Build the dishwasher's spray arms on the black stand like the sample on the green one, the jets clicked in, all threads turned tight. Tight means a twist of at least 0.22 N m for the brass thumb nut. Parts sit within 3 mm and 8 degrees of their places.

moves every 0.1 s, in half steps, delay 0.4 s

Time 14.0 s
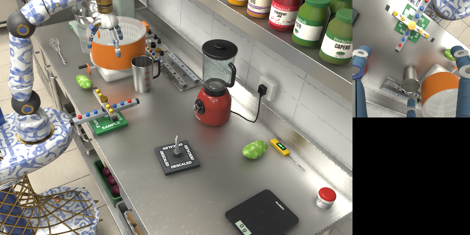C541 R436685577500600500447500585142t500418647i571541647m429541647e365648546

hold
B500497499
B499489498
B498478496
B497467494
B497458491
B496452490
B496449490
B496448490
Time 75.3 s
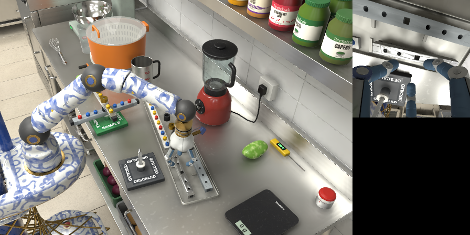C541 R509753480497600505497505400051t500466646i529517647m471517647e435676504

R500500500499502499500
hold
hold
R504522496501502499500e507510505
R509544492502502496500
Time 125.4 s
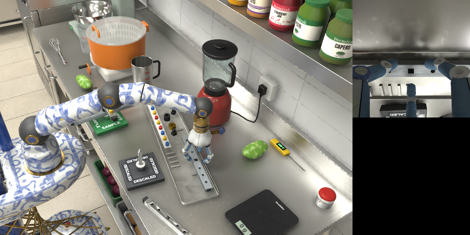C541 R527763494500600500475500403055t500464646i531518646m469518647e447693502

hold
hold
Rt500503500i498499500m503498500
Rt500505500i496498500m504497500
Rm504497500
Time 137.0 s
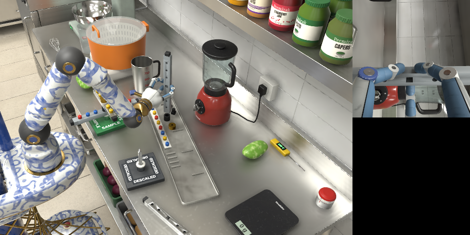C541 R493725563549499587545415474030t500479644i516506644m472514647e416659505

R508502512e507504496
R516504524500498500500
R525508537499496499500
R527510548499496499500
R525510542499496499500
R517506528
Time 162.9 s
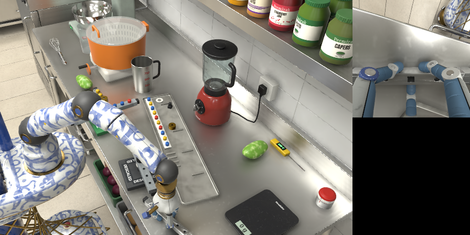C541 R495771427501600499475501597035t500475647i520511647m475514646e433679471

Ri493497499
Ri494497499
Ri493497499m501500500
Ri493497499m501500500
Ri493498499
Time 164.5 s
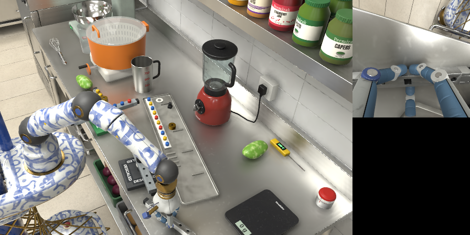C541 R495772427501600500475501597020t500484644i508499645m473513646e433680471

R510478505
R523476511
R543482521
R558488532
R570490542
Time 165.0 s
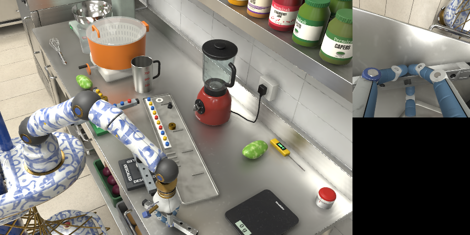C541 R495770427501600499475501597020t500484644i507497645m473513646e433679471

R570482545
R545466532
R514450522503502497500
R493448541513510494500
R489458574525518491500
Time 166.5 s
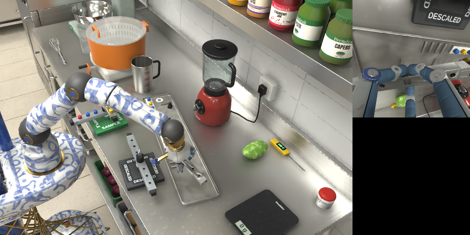C541 R509747478516591537503462592020t500484644i507497645m473513646e426668483

R480470625548520505500
R480472625546518507500
R482474626546516507500
R482474626548516508500
R482476626548514511500
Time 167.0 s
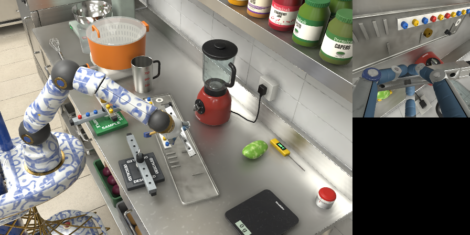C541 R505739511528572564521430569020t500484644i507497645m473513646e416660486

R482480626548512511500
R480484628548510511500e524512521
R480488628549508513500e535520525
R482496621546506512500
R486506607542504511500
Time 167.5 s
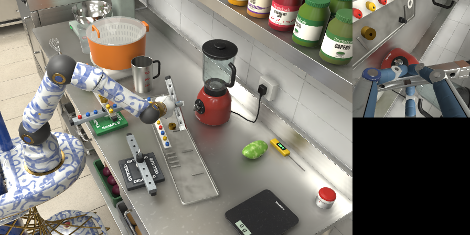C541 R501732544535543583534411532020t500484644i507497645m473513646e413658490

R487518587535504509500
R489528569527502506500
R493534541517500504500
R496532517
R499520501
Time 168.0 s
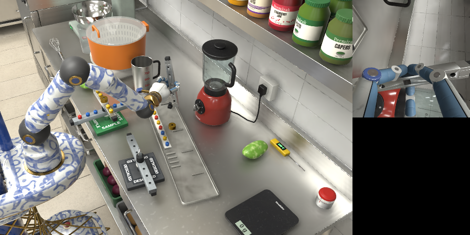C541 R497729576538511592544410493020t500484644i507496645m473513646e423663495

hold
hold
hold
R498490504512514513500
R497482508523524525500
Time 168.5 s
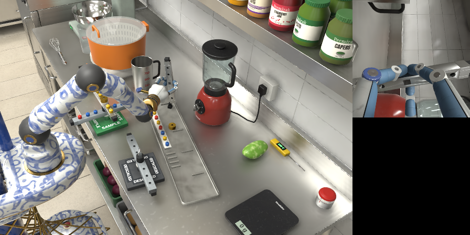C541 R496735585538500592546414481020t500484644i507496644m473513646e432672499

R497486508519518521500
hold
R500500500501502501500
hold
hold
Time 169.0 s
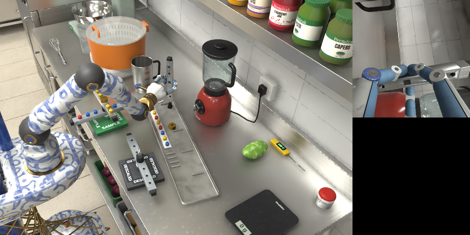C541 R496733586548496588553421468020t500484644i507496644m473513646e431671499

R500498500
hold
R500502497500496500500
R499506493500490500500
R499510493
R499510496
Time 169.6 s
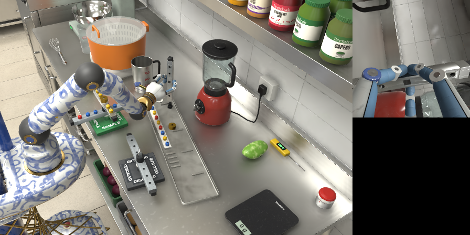C541 R496733586549496587553423466020t500484644i507496644m473513646e431671500

R500510500
R500510500
R500512500
R500510500
R500510500
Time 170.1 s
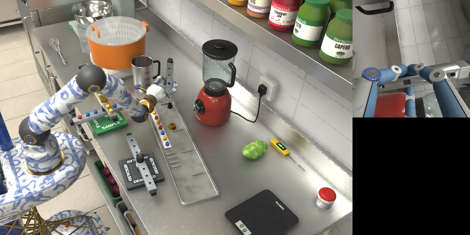C541 R496735585546495589555423468020t500484644i507496644m473513646e432672499

R499510499
R500510500
R500510500
R500510500
R500510500
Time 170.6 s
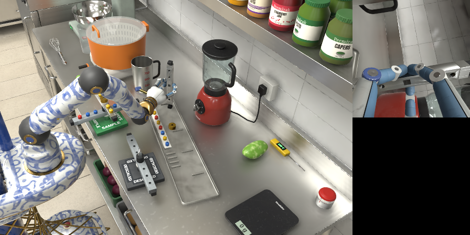C541 R496738585546496589555423468020t500484644i507496644m473513646e434674499

R500512500
R500512500
R500508500
hold
hold
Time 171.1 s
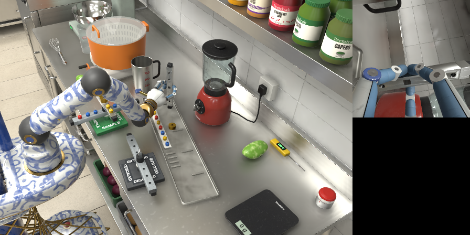C541 R496741585546495589555423468020t500484644i507496644m473513646e436676499

R500500500
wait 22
R500494500
R500486500
R500476500
R500468500t500499500i492503497m510496497
R500466500t500501500i489502496m513495496
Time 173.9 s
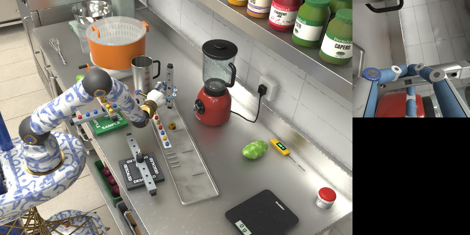C541 R496742585546496589555423468020t500484644i507497644m474514646e437677499

R500468500
R500480500
hold
R500498500
hold
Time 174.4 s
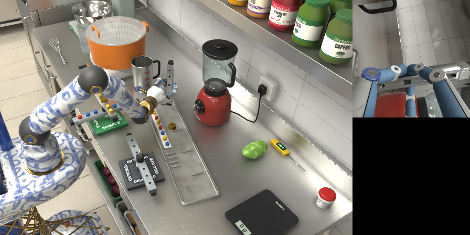C541 R496736585546496589555423468020t500484644i507496644m473513646e433673499

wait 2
R498478491499498501500
R495456480493494507500
R489454448482486519500
R482468417471480534500
R483484416471484534500
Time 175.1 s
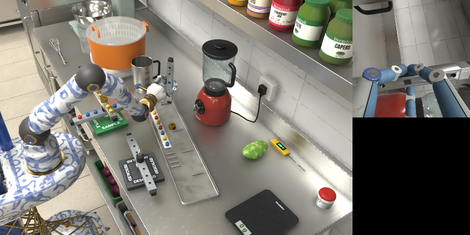C541 R496734586546496589555423468020t500484644i507496645m473514646e432672499

R491496451482492519500
hold
hold
hold
hold
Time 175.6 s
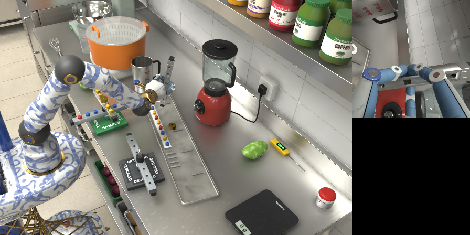C541 R492726572534518592572432487020t500484644i506496645m473514646e416659493

hold
hold
hold
hold
Rt500495502i496506500m506499499
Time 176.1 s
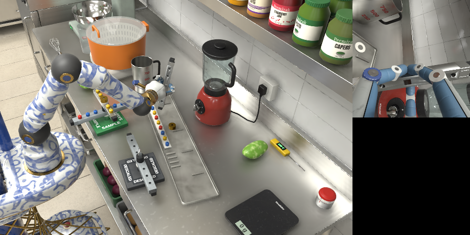C541 R492727570533521592573433489020t500484644i506496645m473514646e416659493

hold
Rt500497501i495504499m508498498
Rt500503498i490501495m512494496
Rt500505497i489499494m514494495
Rt500505498i488499494m515493495
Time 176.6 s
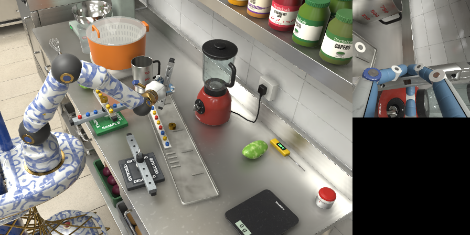C541 R492727570533521592573433489020t500483644i507496645m473514647e416659493

hold
hold
Rt500499501i492503498m511496497
R500498497499500501500t500498501i494504499m509497498
R496494477492494509500t500502499i489501495m514494495
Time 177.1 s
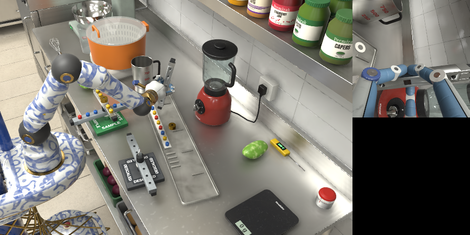C541 R492727570533521592573433489020t500484643i506497644m472514647e416659493

R491490454483490520500t500506497i485498492m518492493
R486488427471486531500m519492493
R488492441475490525500t500505498i485499492m519492493
R495496470
hold
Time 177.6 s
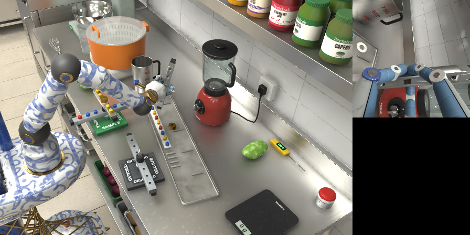C541 R492726569531524592575435492020t500483644i507497645m472513647e415658493

hold
hold
hold
hold
hold
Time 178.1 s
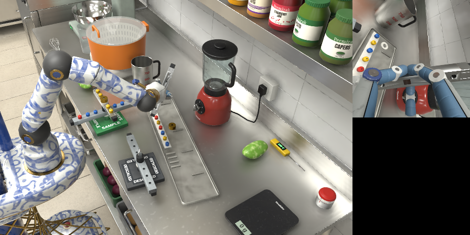C541 R489725558520541589585447505018t500485643i506496644m473513647e410656492

R500500497
R498498491497502503500
R495496483491504505500
R490494468485506511500
R488494454479508516500m518491493
R488492438472510520500
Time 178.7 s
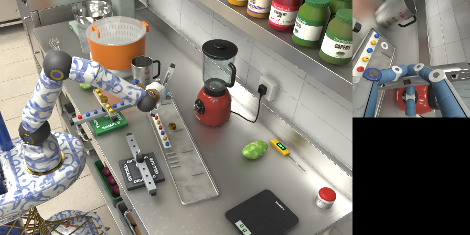C541 R489726558520541589585448505018t500485643i506496644m473513647e410656492

R484492428466512522500
R480496418462516523500
R479504411458520525500
R478506407455522524500
R477508402453524526500
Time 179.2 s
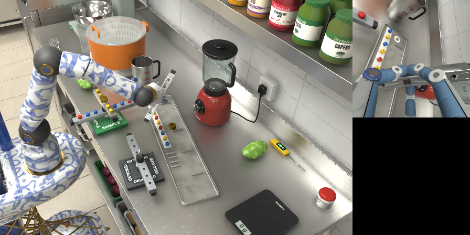C541 R486725546519558579591460507018t500485643i506496644m473513647e403652493

R477508400452528524500m518492493
R479510401452528521500
R477510405452528519500
R478512410452528516500
R480514418457526512500
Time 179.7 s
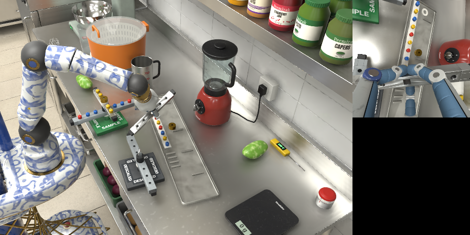C541 R480727522515586549599483499018t500485643i506496644m473513647e394649495

R483520427461522511500
R485522438467518508500m517491493
R489522451473516506500
R491518465481512503500
R494512478487506501500
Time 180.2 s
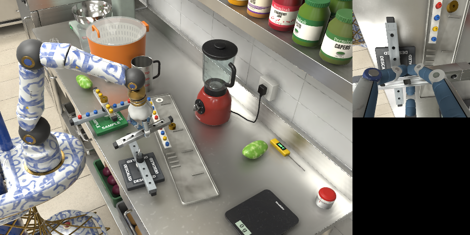C541 R473731498509599509597493479018t500485643i506496644m474514647e390648496

R498506489493502501500
hold
hold
hold
hold
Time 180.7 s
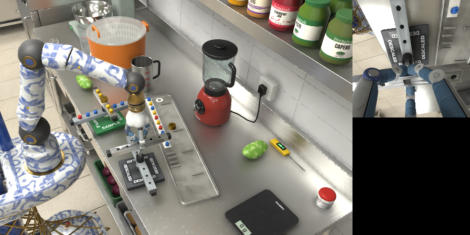C541 R471735487505599491595492470018t500485643i506496644m473513647e391649497

hold
R500500500
R499504501500502503500i484500492
R499508501498502504500
R500510500
R500510500
R500510500
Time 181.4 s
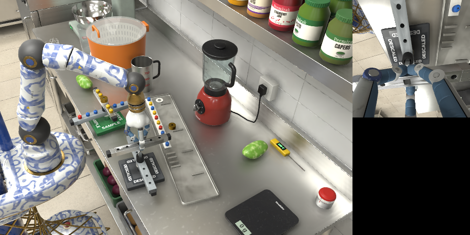C541 R471736487505599490595493470018t500485643i506496644m473513647e391649497

R500510500
R500510500m517490493
R500508500
R500508500
R500510500m518491493
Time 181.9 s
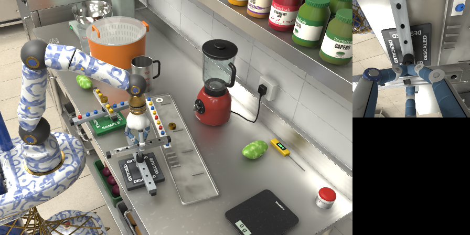C541 R471738487503599490595494469018t500485643i506496644m473513647e393649497

R499510501
R499510501
R500510500
R500508500i484499492
hold
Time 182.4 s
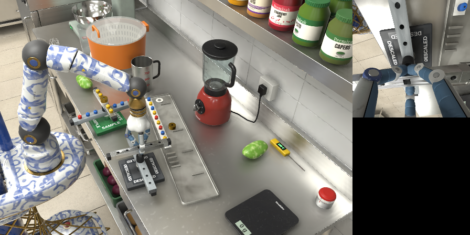C541 R471741487503599490595494469018t500485643i506496644m473513647e394649497

hold
hold
hold
hold
R500510500500498500500
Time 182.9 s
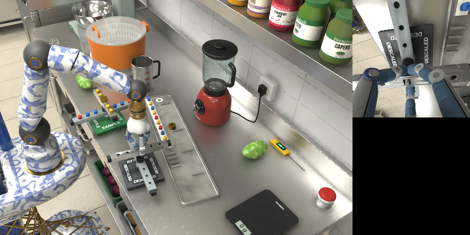C541 R471743487503599490595494469018t500485643i506496644m473513647e395650497

R499520501500496500500
R499520501
R499514501
hold
R500502500
hold
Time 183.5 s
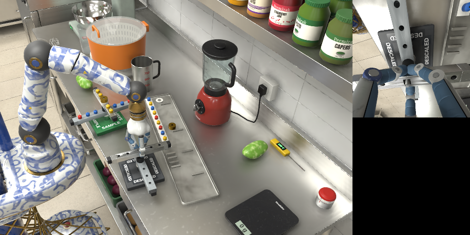C541 R471746487503599490595494470018t500485644i506496645m473513647e396650497

hold
R500498500
hold
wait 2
R500500500t500503499i491499495m511494496
Rt500501500i498500500m502499500
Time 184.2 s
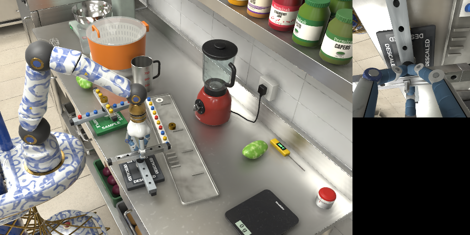C541 R471747487503599490595494471018t500485643i506496645m473513647e396650497

Rt500499500i501500500m499500500
Rt500498500i501501500m499501500
Rt500498500i502501500m499501500
Rt500498500i502502500m498501500
Rt500492501i510509501m494504500
Rt500486502i518516501m491506499
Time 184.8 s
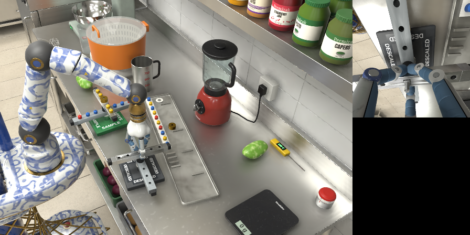C541 R471747487503599490595494471021t500484644i507496645m472514647e396650497

Ri519517501m494505499
Rt500492501i514513501m498502499
Rt500496501i507507501m502500500
Rm504499500
R500494500m504498500
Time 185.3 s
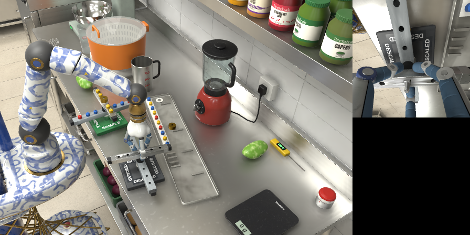C541 R471747487503599490595494471041t500473645i518506646m465519647e396650497

R500482500i500501500m505498500
R499476501m504497500
R499478501
R500486500m502499500
hold
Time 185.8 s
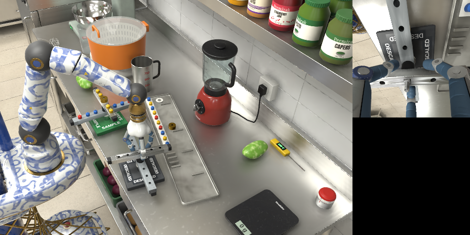C541 R471747487503599490595494471052t500467647i528516647m467519646e396650497

R500498500
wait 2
Rt500498501i502501501m499501501
Rt500489503i510506503m491505503
Rt500472504i525514504m476514504
Rt500462502i536521501m465520501
Rt500465498i534519497m466519497
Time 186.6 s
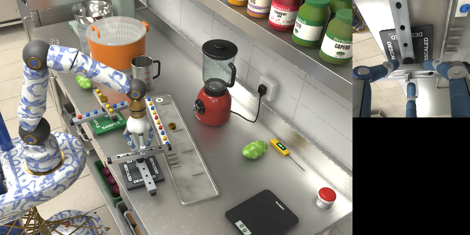C541 R470743487503599490595494471049t500467647i528516647m471517646e394649497

Rt500478496
Rt500488496
Rt500494498
Ri501501499
hold
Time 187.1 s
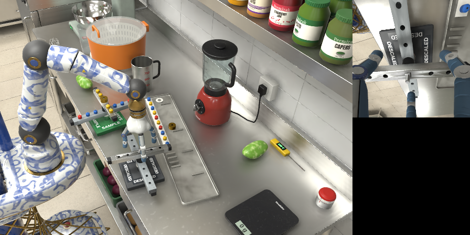C541 R470743487503599490595494471124t500430650i561535650m440535650e394649497

hold
R501478504500498500500t500506500i496498500m504498500
R503458516500494500500t500512500i491495500m509495500
R507464550500482503500t500512500i489494500m510494500
R512486586501470504500t500510500i490495500m510495500
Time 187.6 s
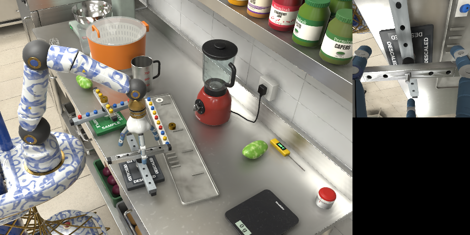C541 R470743487503599490595494471142t500418647i571541647m429540647e394649497

R515510610503464506500t500507500i490495500m509495500
R516522620503460506500t500505500i490494500m510495500
R517530624504458504500t500505500i490494500m509495500
R516532626504456504500t500506500i490494500m509495500
R514532624504456502500t500507500i490494500m510494500
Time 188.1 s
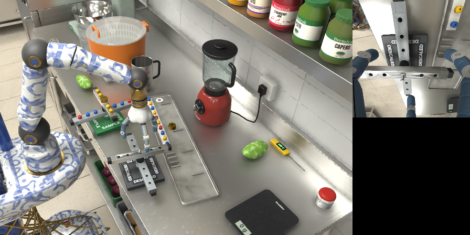C541 R472737497503599490598496483122t500431647i560535647m440534647e394649499

R517532624504458502500t500508500i490494500m510494500
R517532624505458503500t500508499i490494496m510494498
R517532624505458503500t500508500i490494492m510494494
R516532623504458502500t500508500i490494489m510494490
R516532623504456502500t500509499i490494489m511494487
